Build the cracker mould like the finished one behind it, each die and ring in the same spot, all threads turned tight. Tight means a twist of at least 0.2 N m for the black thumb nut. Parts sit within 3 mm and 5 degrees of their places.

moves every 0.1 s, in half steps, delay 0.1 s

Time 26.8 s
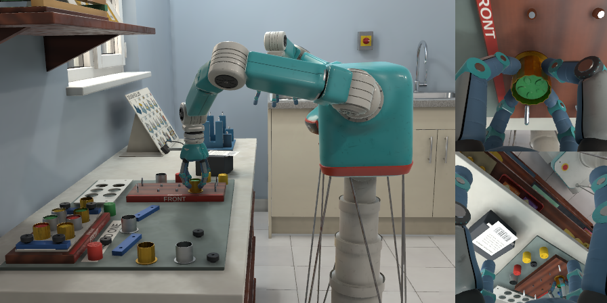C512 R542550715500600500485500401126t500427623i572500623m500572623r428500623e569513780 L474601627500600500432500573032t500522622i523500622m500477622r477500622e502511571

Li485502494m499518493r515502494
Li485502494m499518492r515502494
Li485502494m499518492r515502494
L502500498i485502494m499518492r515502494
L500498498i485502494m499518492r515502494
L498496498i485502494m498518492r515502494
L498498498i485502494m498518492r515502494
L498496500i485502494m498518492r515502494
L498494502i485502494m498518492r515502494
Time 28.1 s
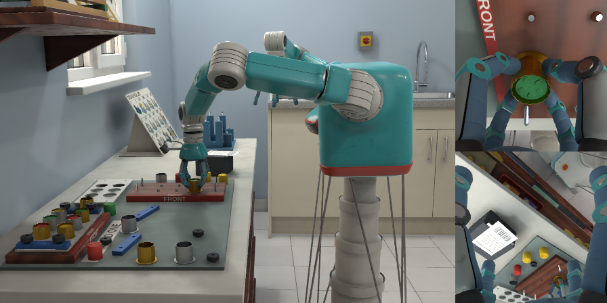C512 R542550715500600500485500401126t500427623i572500623m500572623r428500623e569513780 L473601627500600500432500573032t500522622i523500622m500477622r477500622e502511571

Li485502494m498518492r515502494
Lt500488495i485502494m498518492r515502494
L502500500i485502494m498518492r515502494
L504498501i485502494m498518492r515502494
L504498502i485502494m498518492r515502494
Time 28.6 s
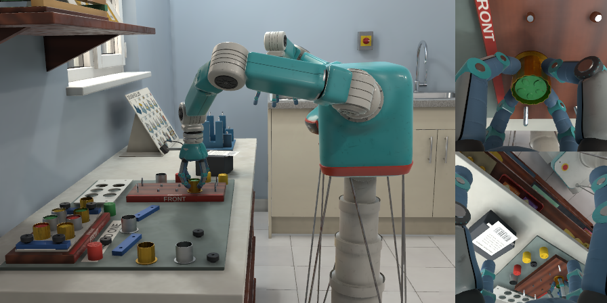C512 R541550715500600500485500401126t500427623i572500623m500572623r428500623e569513780 L473601627500600500432500573032t500523622i523500622m500477622r477500622e502511571

L503496504i485502494m498518492r515502494
L503496504i485502493m498518491r515502493
L504496502i484502493m498518491r515502493
L504494502i484502493m498518492r515502494
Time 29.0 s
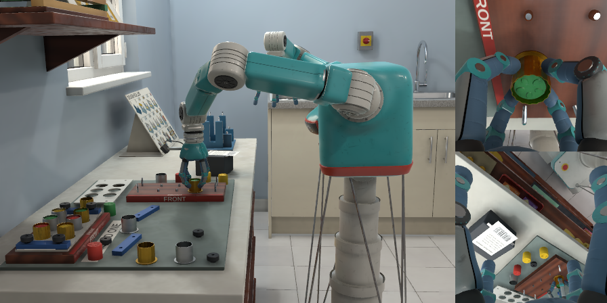C512 R541550715500600500485500401126t500427623i572500623m500572623r428500623e569513780 L474601628500600500432500573032t500522622i523500622m500477622r477500622e502511571

Li484502493m498518492r514502494
L502498502i484502493m498518492r515502494
L502500502i484502493m498518492r515502494
L502502500i484502493m498518492r515502494
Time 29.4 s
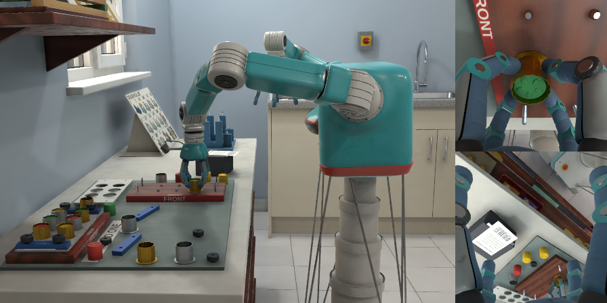C512 R541550715500600500485500401126t500427623i572500623m500572623r428500623e569513780 L474601628500600500432500573032t500522622i523500622m500477622r477500622e502511571

L502504500i484502493m498518492r515502494
L502502502i484502493m498518492r515502494
L503502504i484502493m498518492r515502494
L506498503i484502494m498518492r515502494
L504498501i484502493m498518492r514502494
Li484502493m498518492r514502494
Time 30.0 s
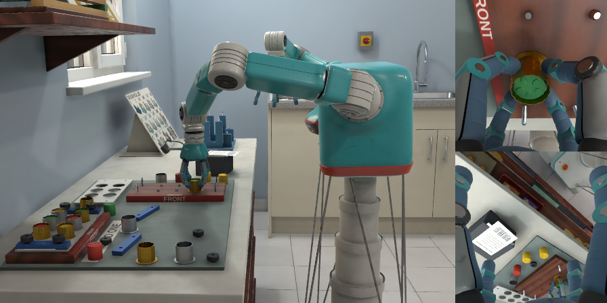C512 R541550715500600500485500401126t500427623i572500623m500572623r428500623e569513780 L474601628500600500432500573032t500522622i523500622m500477622r478500622e502511571

L504500499i484502493m498518492r514502494
L502502498i484502493m498518492r514502494
L502504500i484502493m498518492r514502494
L504502501i484502493m498518492r514502494
